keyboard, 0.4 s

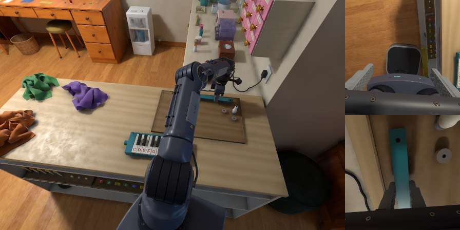R 255 717 690, 0 100 1, -19 1 -98, 25. L -391 360 32, 0 100 0, 37 0 93, 110. Base. Head -68 52. Camera 1535, 0 79 62, 100 0 0

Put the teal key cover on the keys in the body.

R> a48 r53 s48 x25
